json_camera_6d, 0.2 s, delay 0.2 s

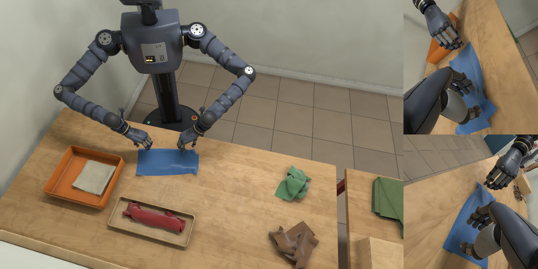R -310 55 1334, 1 67 74, 100 0 -1, 38, tips 15 21 124, 21 73 125, 4 73 125, -12 74 122, -28 76 109. L -70 58 1326, 3 67 74, 100 -9 4, 32, tips 15 -23 124, 21 -70 125, 4 -70 125, -12 -71 121, -27 -73 109. Base. Camera 1219, -1 -53 -85
{"right": {"position": [-0.310, 0.055, 1.334], "rotation": [0.010, -0.739, 0.673, 1.000, 0.000, -0.014], "gripper": 0.038, "thumb": [0.015, 0.021, 0.124], "index": [0.021, 0.073, 0.125], "middle": [0.004, 0.073, 0.125], "ring": [-0.012, 0.074, 0.122], "little": [-0.028, 0.076, 0.109]}, "left": {"position": [-0.070, 0.058, 1.326], "rotation": [-0.092, -0.734, 0.673, 0.995, -0.088, 0.040], "gripper": 0.032, "thumb": [0.015, -0.023, 0.124], "index": [0.021, -0.070, 0.125], "middle": [0.004, -0.070, 0.125], "ring": [-0.012, -0.071, 0.121], "little": [-0.027, -0.073, 0.109]}, "base": [0.000, 0.000, 0.000]}

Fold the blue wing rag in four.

{"right": {"position": [-0.309, 0.054, 1.337], "rotation": [-0.009, -0.735, 0.678, 1.000, -0.015, -0.003], "gripper": 0.038, "thumb": [0.015, 0.021, 0.124], "index": [0.021, 0.073, 0.125], "middle": [0.004, 0.073, 0.125], "ring": [-0.012, 0.074, 0.122], "little": [-0.028, 0.075, 0.109]}, "left": {"position": [-0.071, 0.058, 1.330], "rotation": [-0.077, -0.732, 0.677, 0.997, -0.070, 0.037], "gripper": 0.032, "thumb": [0.015, -0.023, 0.124], "index": [0.021, -0.070, 0.125], "middle": [0.004, -0.071, 0.125], "ring": [-0.012, -0.071, 0.121], "little": [-0.027, -0.073, 0.109]}, "base": [0.000, 0.000, 0.001]}
